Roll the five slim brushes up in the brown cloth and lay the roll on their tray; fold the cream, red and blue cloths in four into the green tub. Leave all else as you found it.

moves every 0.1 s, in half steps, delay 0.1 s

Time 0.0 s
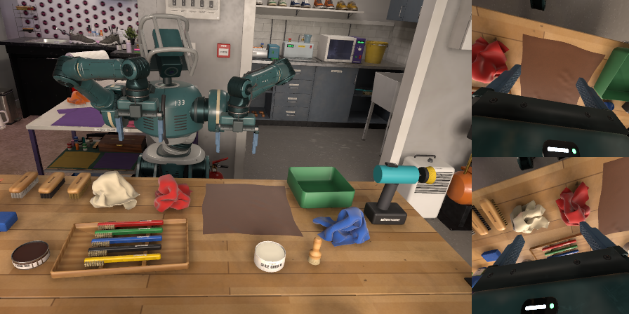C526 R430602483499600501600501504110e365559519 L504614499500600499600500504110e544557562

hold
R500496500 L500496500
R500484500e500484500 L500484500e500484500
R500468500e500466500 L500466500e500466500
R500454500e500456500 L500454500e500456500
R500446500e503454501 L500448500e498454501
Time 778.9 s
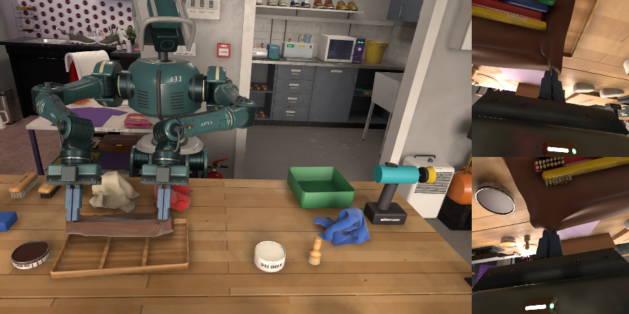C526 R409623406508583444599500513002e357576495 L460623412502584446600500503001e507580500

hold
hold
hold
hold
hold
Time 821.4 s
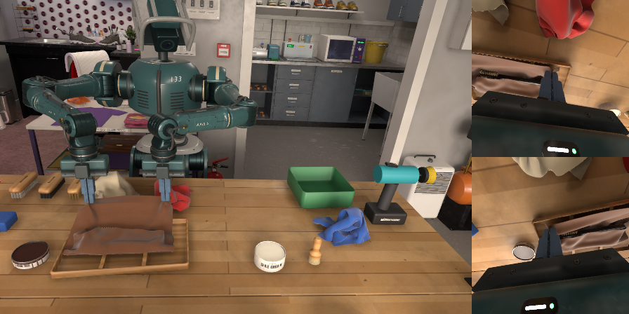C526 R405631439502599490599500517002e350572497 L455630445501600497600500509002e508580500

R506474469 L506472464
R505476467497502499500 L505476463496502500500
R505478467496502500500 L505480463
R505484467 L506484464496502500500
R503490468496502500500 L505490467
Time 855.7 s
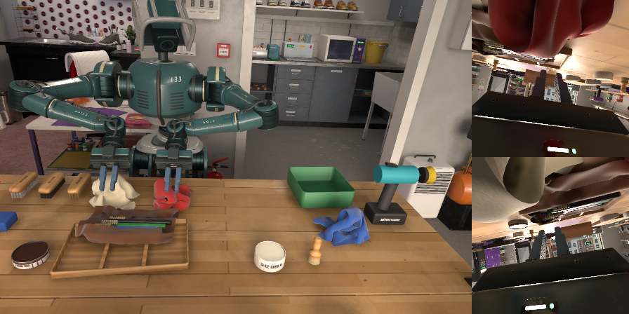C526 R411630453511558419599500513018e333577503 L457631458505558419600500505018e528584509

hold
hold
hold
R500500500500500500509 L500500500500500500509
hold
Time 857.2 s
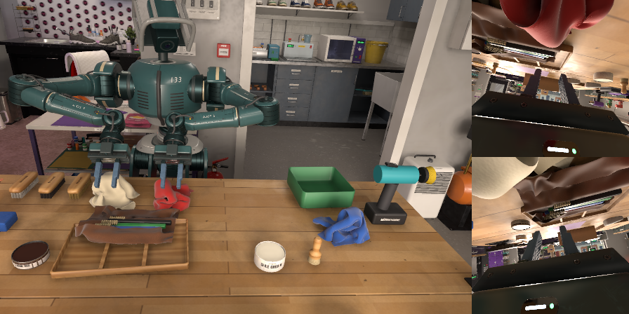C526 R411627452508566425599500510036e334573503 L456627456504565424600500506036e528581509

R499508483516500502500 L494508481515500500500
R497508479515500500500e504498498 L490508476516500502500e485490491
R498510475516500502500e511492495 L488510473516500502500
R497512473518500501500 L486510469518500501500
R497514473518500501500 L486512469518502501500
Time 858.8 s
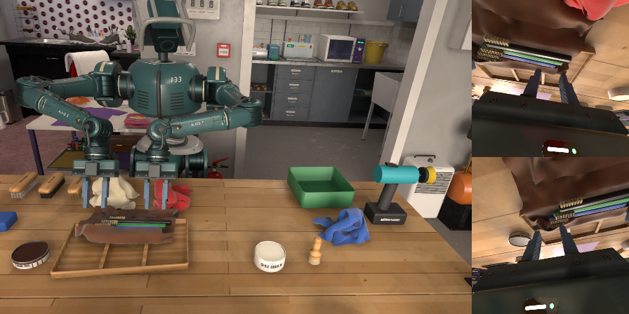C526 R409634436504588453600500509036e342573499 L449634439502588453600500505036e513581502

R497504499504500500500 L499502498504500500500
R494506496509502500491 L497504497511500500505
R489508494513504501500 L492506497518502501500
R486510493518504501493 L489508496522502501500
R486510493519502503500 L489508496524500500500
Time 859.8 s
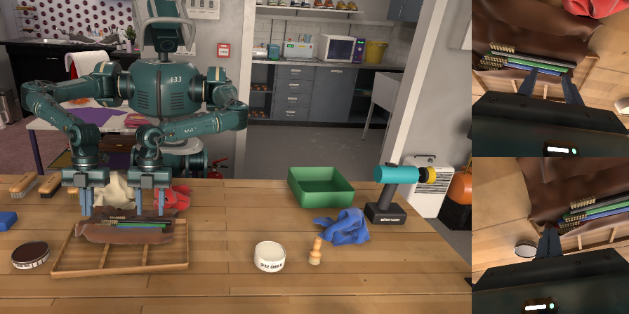C526 R404639433501597475600500504000e348575497 L445638437501598481600500504048e500583498

R495516498 L498512496
R497516497 L499512498
R499518498500500500500 L499514498500500500500
R499518498 L499516498
R499514498 L499514498
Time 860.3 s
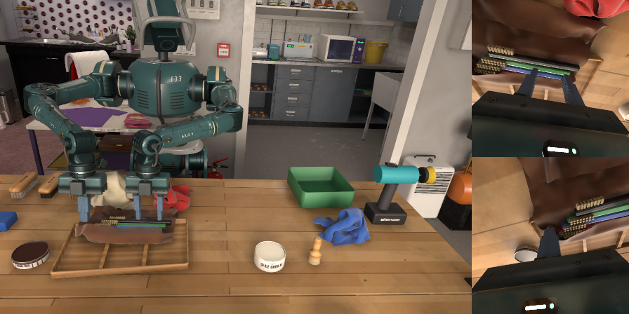C526 R403643432501598479600500503000e349578496 L445641436501599486600500504048e497584498

R499510498 L502508499
R500506496 L502504499
R500502491
R501498488
R502496484
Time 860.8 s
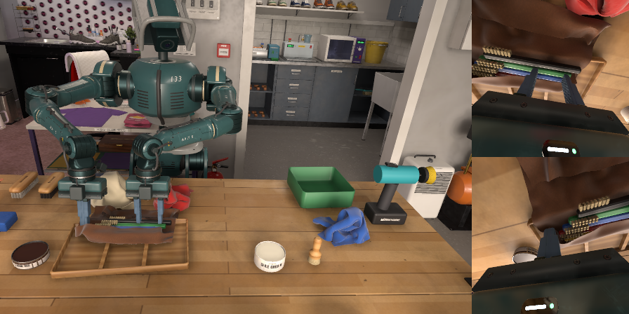C526 R403646431501598479600500503000e350579496 L445643436501599486600500504048e497586498

R503496481
R503496481
R501494482
R502494484497500499500
R504494483494500501500
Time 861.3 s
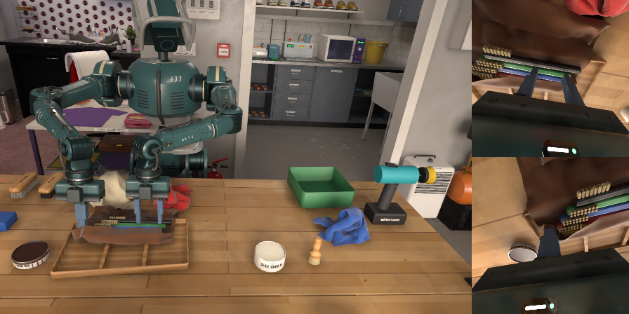C526 R403645427501598479600500503000e355580495 L445643436501599486600500504048e497586498

R504494483492500501500
R504492483493500499500
R504492483493500499500
R505494481491500500500
R506496478492500501500
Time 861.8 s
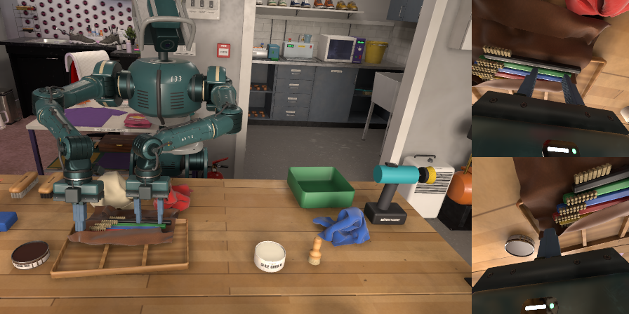C526 R404643422501596473600500503000e356580495 L445643436501599486600500504048e497586498

R504498479494500501500
R504498479493500499500
R505496481493500499500
R504498485496500500500
R502500490
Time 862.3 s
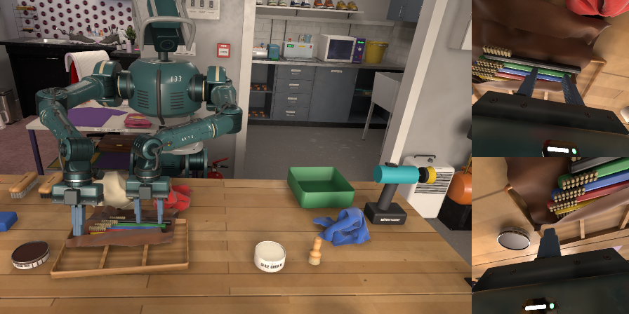C526 R405642416501594467600500503000e359580494 L445643436501599486600500504048e497586498

hold
hold
R497502508503500501500e494492501 L499500494
R492502517504500500500 L499500487
R492502521508500499500 L499498483
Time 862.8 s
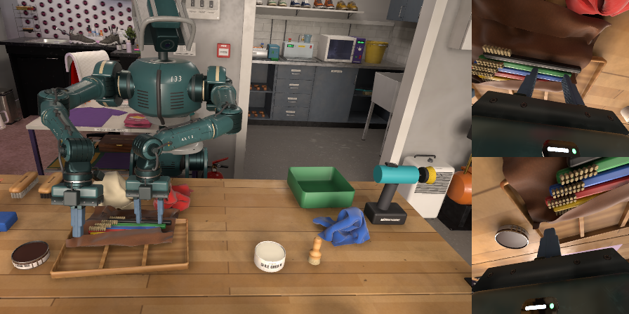C526 R405642416501594467600500503000e360580494 L445643435501599486600500504048e496585498

R491504524511500500500 L500498480498500501500
R492506521509500500500 L502498479
R494506516 L502500479497500499500
R496510511503500501500 L499500483
R496514506 L499498487
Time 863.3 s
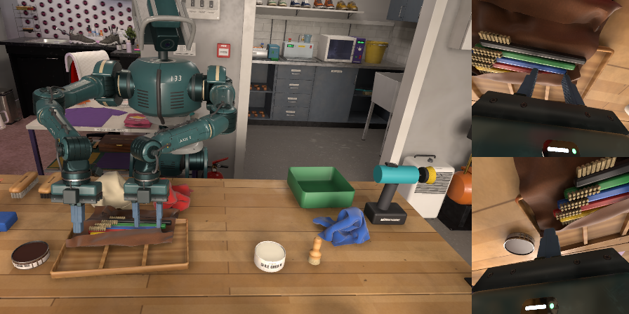C526 R403643421501596473600500503000e356580494 L445643430501599485600500504048e491585498

R500518504 L500500491
R502520504 L500502496
R501518502 L499506498
R500512500 L499506498
R500506496
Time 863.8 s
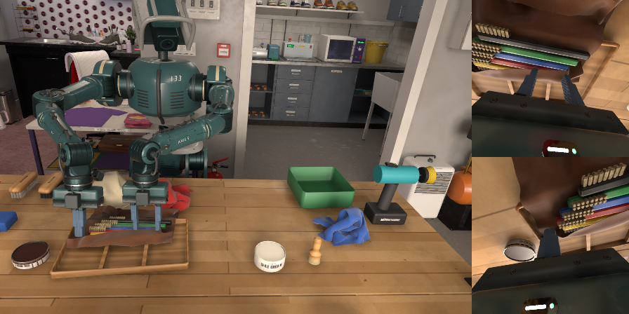C526 R403648422501597474600500503000e356582495 L445643428501599484600500504048e489586497

R500502491496500500500
R502498484493500499500
R502498479491500500500
R505498476491500500500
R505498476491500500500 L502500499
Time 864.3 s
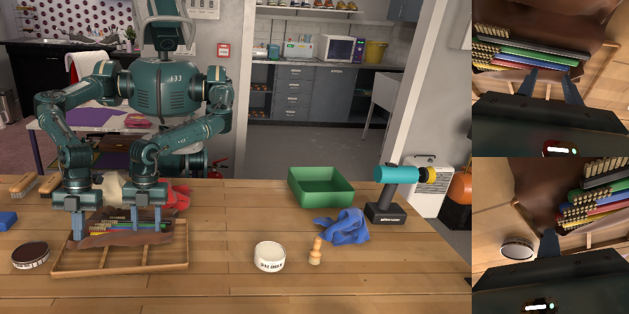C526 R403648419501595470600500503000e357583494 L445644428501599484600500504048e489586497

R505498476489500500500
R505498476489500500500
R503498477489500500500
R503498477489500500500
R504498479491500500500e512498497
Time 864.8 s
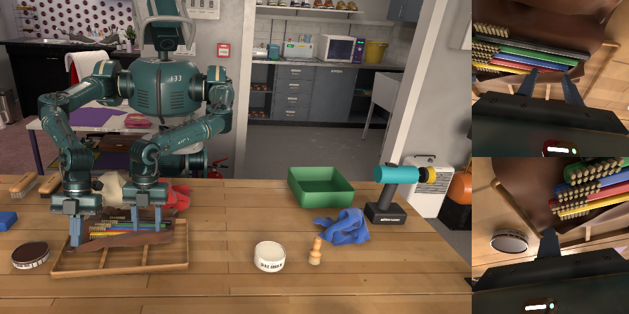C526 R405648412501592461600500503000e360584494 L445644428501599484600500504048e489586497

R504498483493500499500e508496499
R500498491
hold
hold
hold
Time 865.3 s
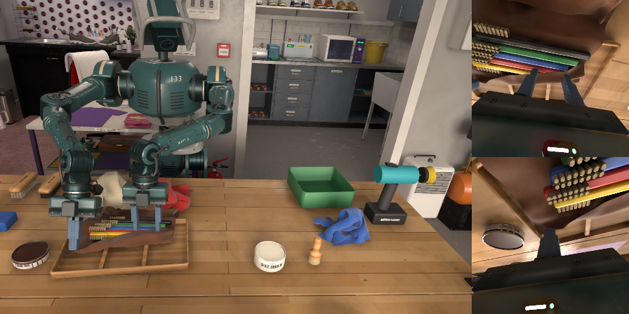C526 R405647409501590456600500503000e362583494 L445644428501599484600500504048e489586497

R500500500
L500502500
hold
L500504500
hold
L500502500
L500502500
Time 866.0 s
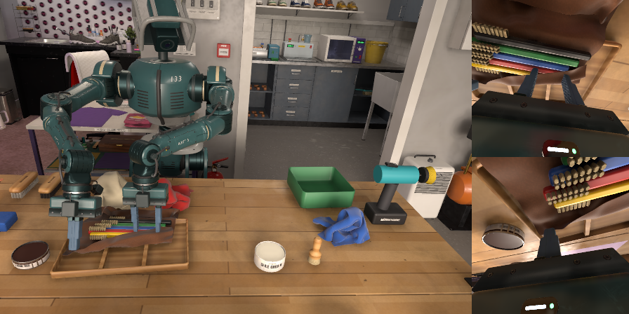C526 R405647409501590456600500503000e362584494 L445644428501599484600500504048e489586497

hold
hold
hold
hold
L498500496498500501500
L499500492496500502500
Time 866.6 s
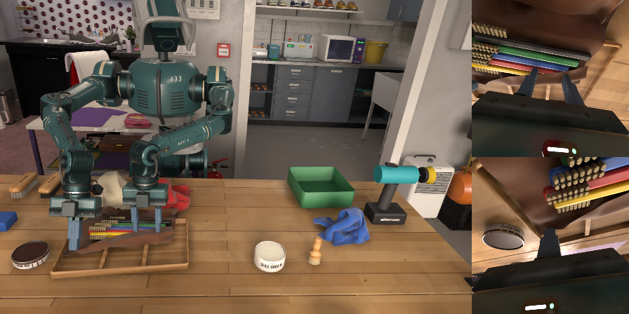C526 R405647409501590456600500503000e362584494 L445644428501599484600500504048e489586497

L501502488496500500500
L501502487496500500500
L501500487496500500500
L501500487496500500500
L500500485494500501500
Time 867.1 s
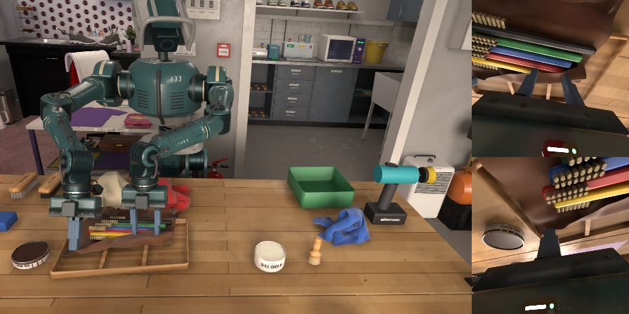C526 R405647409501590456600500503000e362584494 L445644425501598480600500504048e487587497

L500500485494500501500
L500500485494500501500
L500498485493500499500
L499498487493500499500
L500500491494500501500
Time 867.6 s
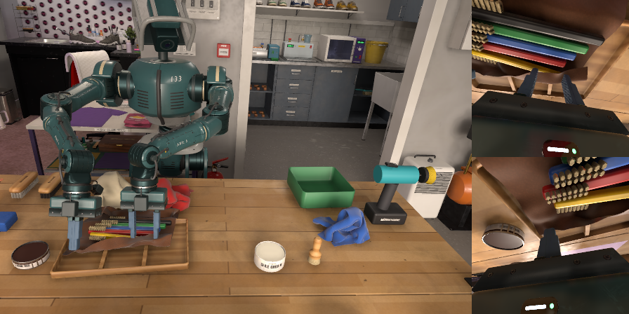C526 R405647409501590456600500503000e362584494 L445644421501597475600500504048e486587497

L502500495
hold
hold
hold
L498498496498500501500
L499498492496500500500
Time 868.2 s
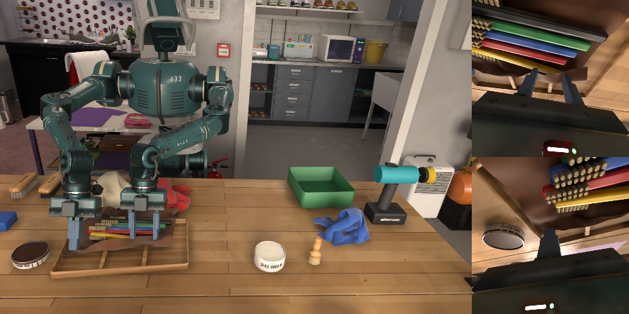C526 R405647409501590456600500503000e362584494 L445644419501596472600500504048e486587497

L500498489496500500500
L501498488496500500500
L501498488496500500500
L501502488494500501500
L501504488494500501500
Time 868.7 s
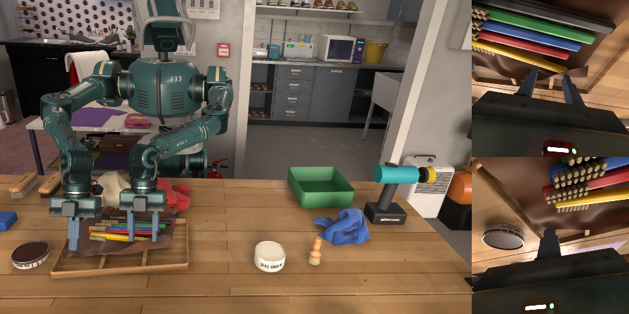C526 R405647409501590456600500503000e362584494 L445643416501595468600500504048e485587497

L503506488493500499500
L501506488493500499500
L501508488494500501500
L503506486494500501500
L504504485493500499500
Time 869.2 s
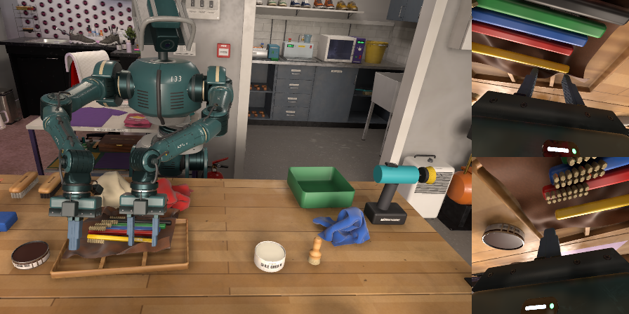C526 R405647409501590456600500503000e362584494 L446645413501593462600500504048e485588498

L504502485493500499500
L504502485494500501500
L503504486494500501500
L501504488496500500500
hold
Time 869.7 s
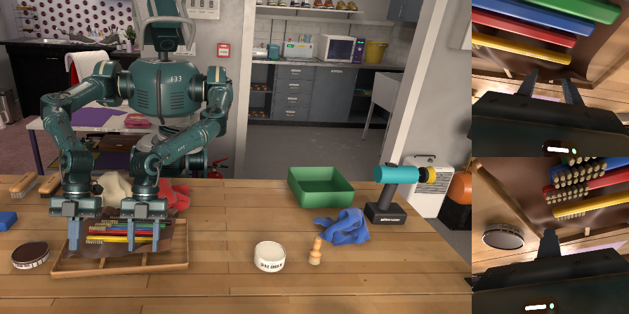C526 R405647409501590456600500503000e362584494 L447646409501590457600500504048e484589498

hold
hold
R497494497498500501510 L502494499498502501497
R496488495497500499513 L501490497498502501496
R493484494497500499500 L502486495498504501500
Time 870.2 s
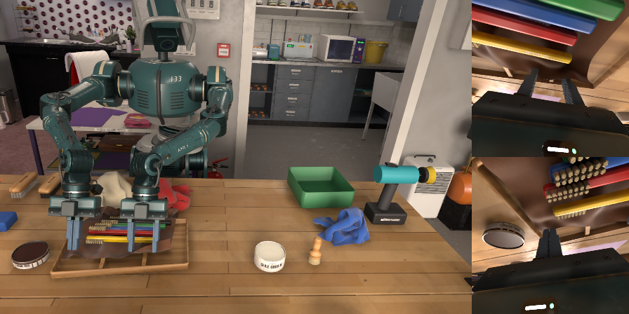C526 R405646409501590455600500503006e362583494 L447645409501590456600500503048e484589498

R490482493496500500510 L500484496500506500500
R490482493 L503482497499506498500
R491482495498500501505 L501482497497506499496
R491484495498500501500 L501484497498506501500
R491484495496500500505 L501486497500508500500
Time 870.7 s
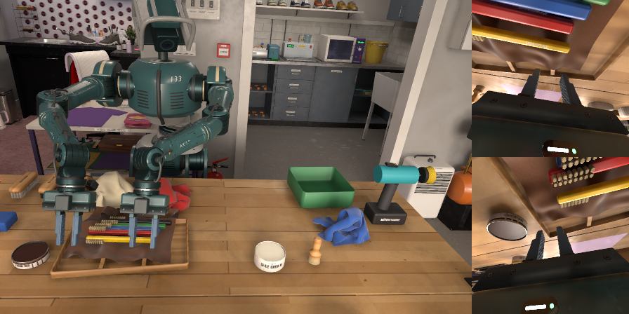C526 R402642407501588453600500503025e360581494 L448641408499589454600500498040e486587498

R490486498 L499488498500510500500
R488488499497500499505 L500488500500512500497
R491488500 L500488504502518499500
R491488500498500501505 L500490504504522498500
R493490499498500501500 L500490504504524500500
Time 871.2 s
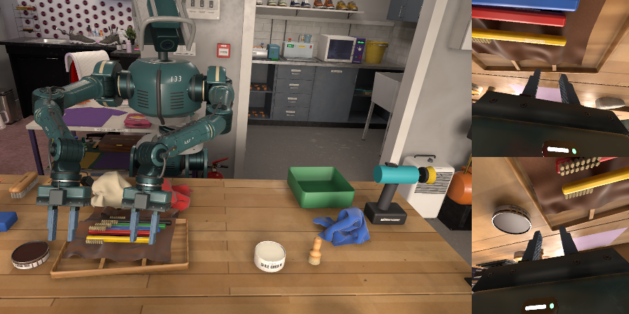C526 R400638406502587451600500503039e356580495 L448637408493590456599500484037e488586497

R495494498 L499490507506526499497
R497496499 L497490508505528498500
L495490509505530498500
L498490510505530498500
L498492510505530498497
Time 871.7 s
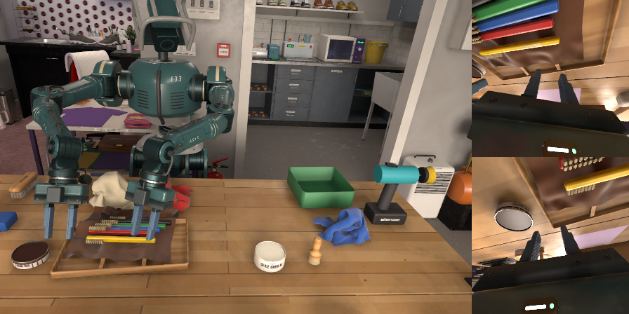C526 R399637406502587450600500503040e355579495 L447635410484592464591500459034e489585497

L497494508505530498500
L497494508505530498500
L497496508504530498500
L495498509504528498500
L497500508502526495500
